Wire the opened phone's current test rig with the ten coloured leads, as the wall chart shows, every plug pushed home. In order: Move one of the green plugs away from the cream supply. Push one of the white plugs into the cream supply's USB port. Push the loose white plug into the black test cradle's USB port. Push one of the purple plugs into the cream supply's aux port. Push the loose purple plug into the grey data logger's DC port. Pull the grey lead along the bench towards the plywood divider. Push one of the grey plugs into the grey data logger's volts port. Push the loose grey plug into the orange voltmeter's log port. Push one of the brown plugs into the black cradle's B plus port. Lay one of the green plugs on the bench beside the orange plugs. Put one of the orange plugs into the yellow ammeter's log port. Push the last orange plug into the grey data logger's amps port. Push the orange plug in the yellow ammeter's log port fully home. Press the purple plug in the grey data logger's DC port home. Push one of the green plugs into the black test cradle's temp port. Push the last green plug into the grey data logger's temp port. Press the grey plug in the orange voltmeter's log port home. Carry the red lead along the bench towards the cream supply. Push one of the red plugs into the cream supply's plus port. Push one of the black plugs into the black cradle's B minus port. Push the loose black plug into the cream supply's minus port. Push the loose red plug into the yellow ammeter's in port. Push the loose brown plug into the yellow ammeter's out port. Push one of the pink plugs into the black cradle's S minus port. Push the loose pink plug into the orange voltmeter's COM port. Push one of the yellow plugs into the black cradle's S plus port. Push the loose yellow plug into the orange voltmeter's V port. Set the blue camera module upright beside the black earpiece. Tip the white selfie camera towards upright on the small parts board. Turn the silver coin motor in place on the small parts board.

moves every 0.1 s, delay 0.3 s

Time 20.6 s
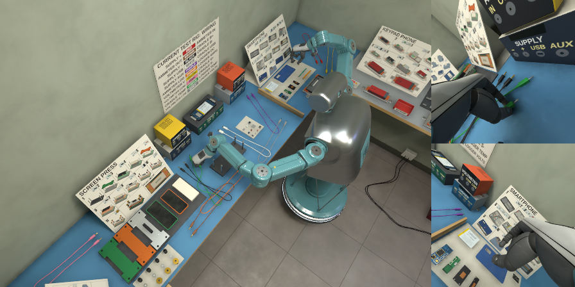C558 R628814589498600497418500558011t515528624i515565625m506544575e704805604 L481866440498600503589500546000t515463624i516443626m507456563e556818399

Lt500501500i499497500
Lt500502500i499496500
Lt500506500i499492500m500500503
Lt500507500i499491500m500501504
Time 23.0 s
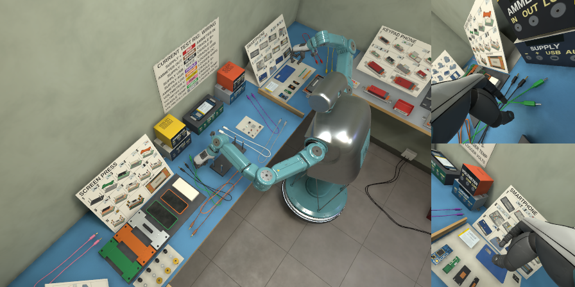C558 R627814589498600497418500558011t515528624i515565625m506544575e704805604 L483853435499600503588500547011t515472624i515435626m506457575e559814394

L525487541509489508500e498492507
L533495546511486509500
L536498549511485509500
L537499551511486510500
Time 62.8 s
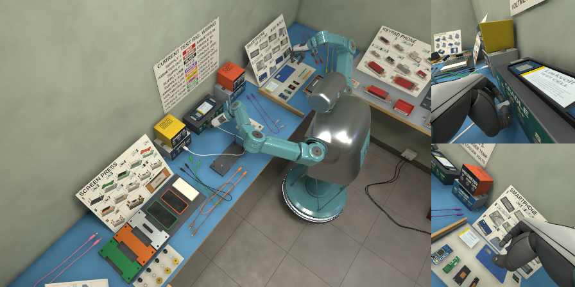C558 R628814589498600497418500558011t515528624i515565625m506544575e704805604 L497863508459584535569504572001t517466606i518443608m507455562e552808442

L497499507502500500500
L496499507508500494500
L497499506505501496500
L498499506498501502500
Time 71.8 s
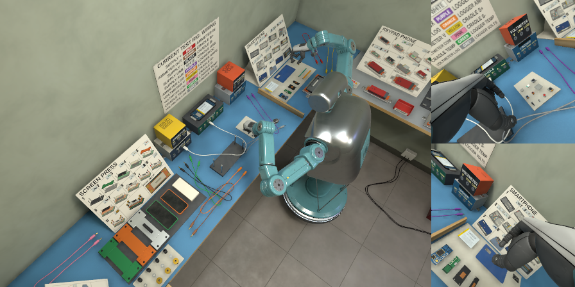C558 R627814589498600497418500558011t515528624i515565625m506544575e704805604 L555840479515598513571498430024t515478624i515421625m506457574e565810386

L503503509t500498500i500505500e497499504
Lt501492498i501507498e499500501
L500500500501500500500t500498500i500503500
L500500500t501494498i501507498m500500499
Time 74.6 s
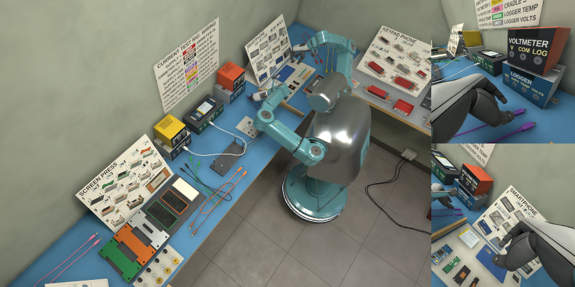C558 R627814589498600497418500558011t515528624i515565625m506544575e704805604 L564856555472577557590500544011t515472624i515435625m506457574e567812477

L492513513e503518508
L492515515
L494514512
L496513507e502514504
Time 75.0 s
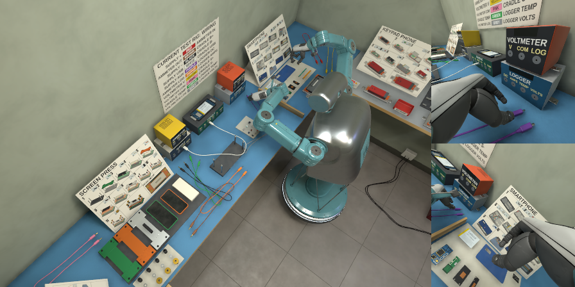C558 R627814589498600497418500558011t515528624i515565625m506544575e704805604 L562858558472577557590500544011t515472624i515435625m506457574e567816478

L498511504e500516501
L499510502e500513501
L500505501e500507500
hold
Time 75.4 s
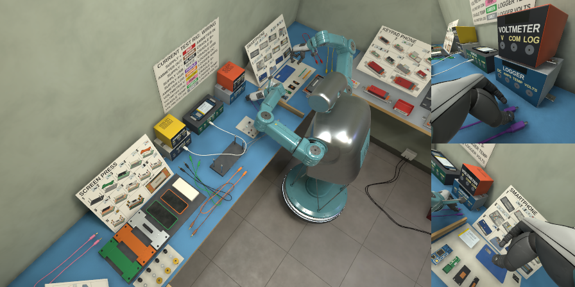C558 R628814589498600497418500558011t515528624i515565625m506544575e704805604 L559864562472577557590500544011t515472624i515435625m506457574e568822481

hold
hold
Lt500495500i501505500
hold
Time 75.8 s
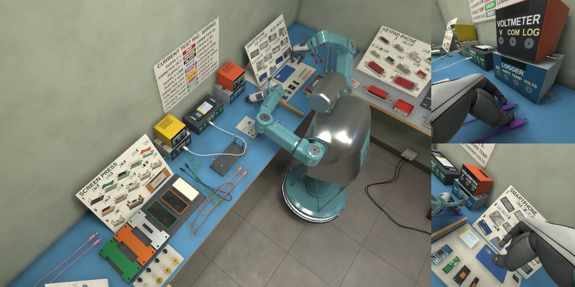C558 R627814589498600497418500558011t515528624i515565625m506544575e704805604 L559866563472577557590500544011t515472624i515435625m506457574e569824481

Lt500495500i501505500
Lt499495500i500505500
Lt499495500i500505500
Lt499495500i500505500
Lt500498499i500502499
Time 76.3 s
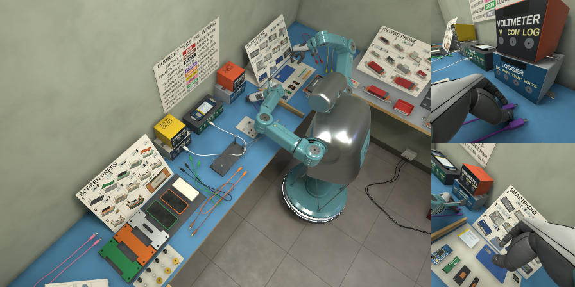C558 R627814589498600497418500558011t515528624i515565625m506544575e704805604 L559866563472577557590500544003t516467625i516440626m506457574e568824481

Lt500492497i501508497m500500498
Lt501485494i502515494m500500497
Lt501487495i502513495m500500497
Lt501492498i502508498m500500497
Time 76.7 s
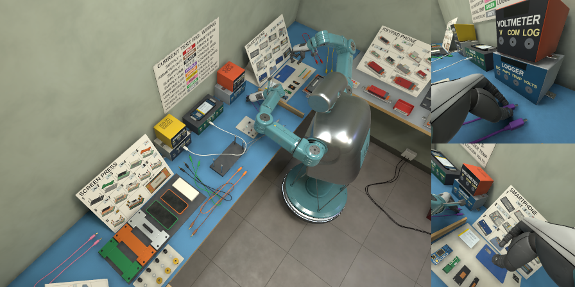C558 R627814589498600497418500558011t515528624i515565625m506544575e704805604 L559866563472577557590500544000t515465625i516442626m506457574e568824481

Lt501493498m500500497
Lm500500497
Li501508497m500500497
L500497500
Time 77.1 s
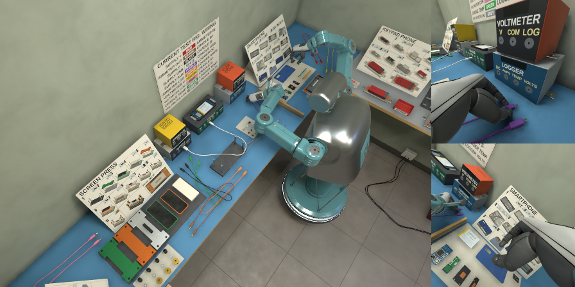C558 R627814589498600497418500558011t515528624i515565625m506544575e704805604 L559866563472577557590500544000t515464624i517443626m506456570e568824481

L501490498m500500497
L504482498501503500500
L508475501503508501500m500500497
L512471505505514501500
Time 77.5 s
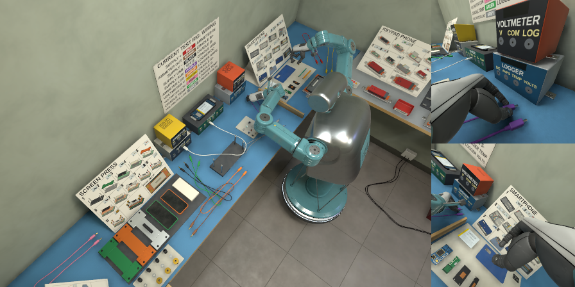C558 R627814589498600497418500558011t515528624i515565625m506544575e704805604 L560863562472577558590500544000t515464624i517443626m506456567e568823480

L516468509507519501500m500499498
L518466511509522502500
L518464512510524502500
L517462511511524500500t501491497i501510496m500499499
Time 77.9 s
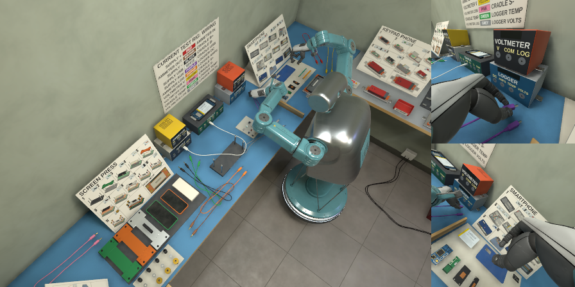C558 R627814589498600497418500558011t515528624i515565625m506544575e704805604 L566851565485571569597499523000t515464624i517443626m506456564e565817476

L515459511512523499500t502489497i502512496
L514456511514521498500t502487496i502513495
L513454510516520497500t502485495i502514495
L510451508517519496500t502483494i502516493
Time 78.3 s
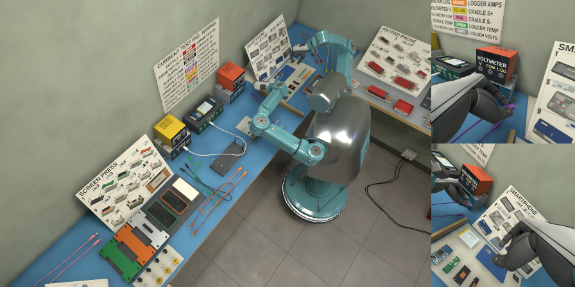C558 R627814589498600497418500558011t515528624i515565625m506544575e704805604 L573836570507561579600498493000t515464624i516443625m506455563e560812467

L506447504518517496500i502517493
L499444499518513496500i503517493
L493444493517507495500t502482493
L487445488516503494500
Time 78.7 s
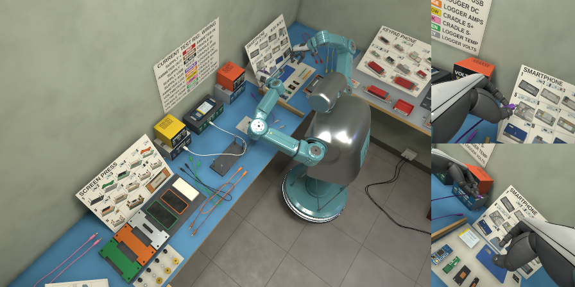C558 R627814589498600497418500558011t515528624i515565625m506544575e704805604 L579814573532540586594499466000t516464624i516444625m506455563e556812460

L484446484516500494500
L481447481515497494500t502488496i502512496e496494484
L481449480514496494500t502493498i501507498m500500499e497492485
L481450479513496495500
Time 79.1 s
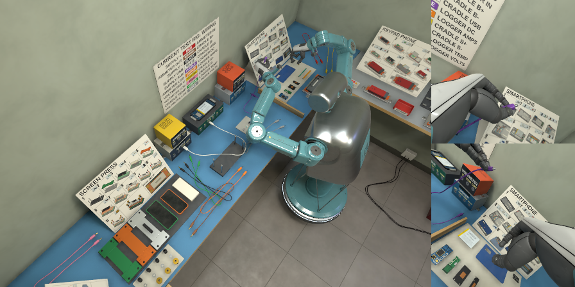C558 R627814589498600497418500558011t515528624i515565625m506544575e704805604 L574790569539516590592501460000t515463624i516443625m506455563e554811454

L479453477511496496500t501493498i501508497
L477455474509495497500
L476458471507494498500
L475461470506494498500
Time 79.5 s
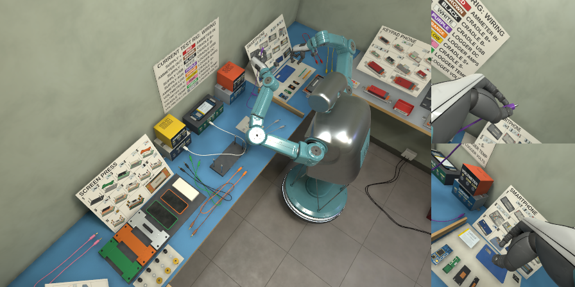C558 R627814589498600497418500558011t515528624i515565625m506544575e704805604 L566768560535497594594501465000t516464624i516443626m506455562e553807448

L475463468504494499500
L475466468503494499500
L477468470503494499500
L482474476503495499500
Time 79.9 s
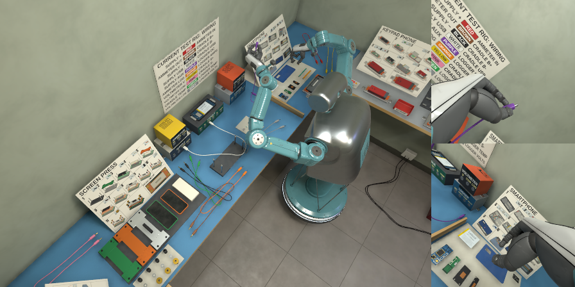C558 R627814589498600497418500558011t515528624i515565625m506544575e704805604 L555751548526488596596501473000t516464624i516443625m506455562e553802440

L487482484502496500500
L492489490501497500500
hold
L499499499
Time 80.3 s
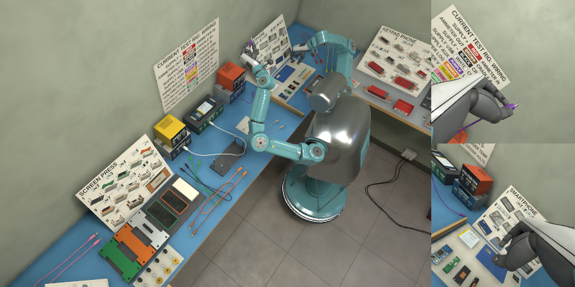C558 R627814589498600497418500558011t515528624i515565625m506544575e704805604 L547739537519484597598501480000t516464624i516443625m506455562e554798435

hold
hold
hold
hold
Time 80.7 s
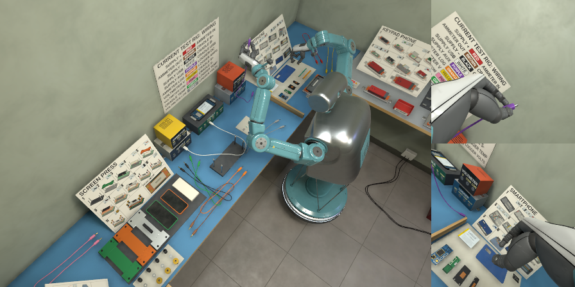C558 R627814589498600497418500558011t515528624i515565625m506544575e704805604 L545738536518484597598501482000t516464624i516443625m506455562e554798434

hold
hold
hold
hold
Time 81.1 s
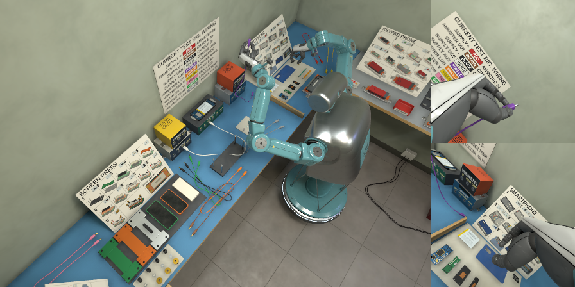C558 R627814589498600497418500558011t515528624i515565625m506544575e704805604 L545738536518484597598501482000t516464624i516443625m506455562e554798434

hold
hold
L496499494500498500500e500496493
L490498486499496500500
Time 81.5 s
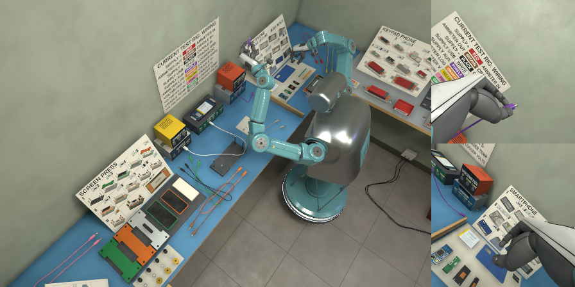C558 R627814589498600497418500558011t515528624i515565625m506544575e704805604 L546738536518484597598501482000t516464624i516443625m506455562e554798434

L482496475498493500500
L475495467498491500500
L470494459498488500500
L466494454497486500500
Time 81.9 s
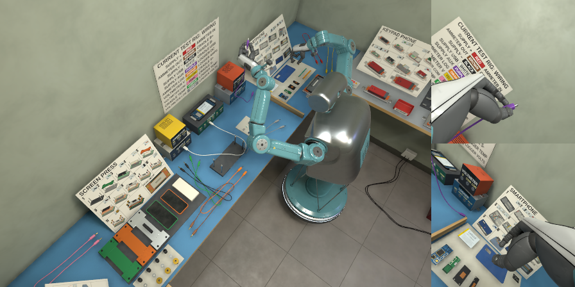C558 R627814589498600497418500558011t515528624i515565625m506544575e704805604 L540737529511485598599500489000t516464624i516443625m506455562e554797430

L464494452497486500500
L464495453497486500500
L465499453496485499500
L466504454495485498500
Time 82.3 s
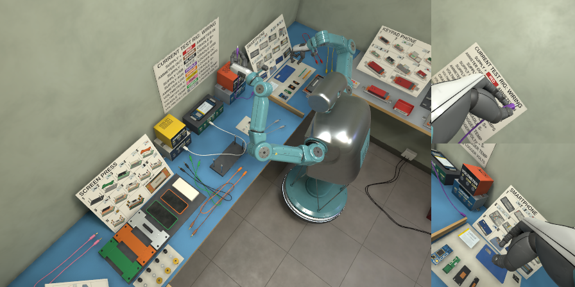C558 R627814589498600497418500558011t515528624i515565625m506544575e704805604 L527735512494488599600500506000t516464624i516443625m506455562e555796419

L467511455494486498500
L468517457492486497500
L470523459491486496500e506504478
L473526461491486496500t500492497i501509497
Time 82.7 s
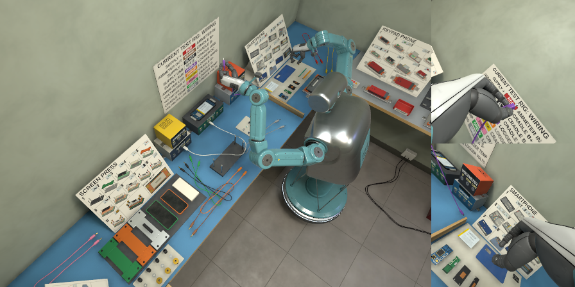C558 R628814589498600497418500558011t515528624i515565625m506544575e704805604 L511737492474495596596500526000t516464624i516443625m506455562e557798410

L474528463491487495500t500493498i501508498
L473530465491487495500
L475532466491488495500i501508497
L478535468491488494500t501492498
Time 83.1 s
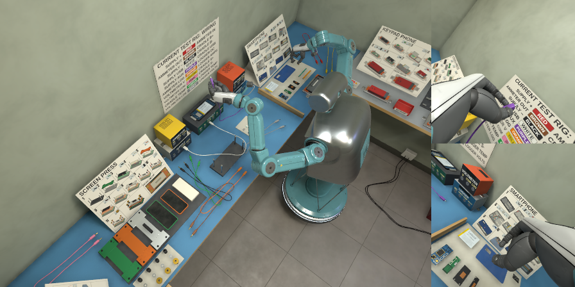C558 R627814589498600497418500558011t515528624i515565625m506544575e704805604 L497750473453512588588499547001t516464624i516443626m506455562e559800401

L482538473491489494500
L486541479491490494500
L490544485491491493500
L494545489492493493500
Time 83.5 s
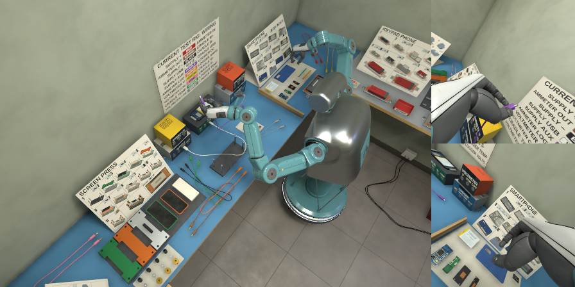C558 R627814589498600497418500558011t515528624i515565625m506544575e704805604 L488766460441527576579499561001t516465624i516443625m506455562e560805395

L497546494492494493500
L499546496493495493500
L501546498493495492500
L501546497493495492500e503507493
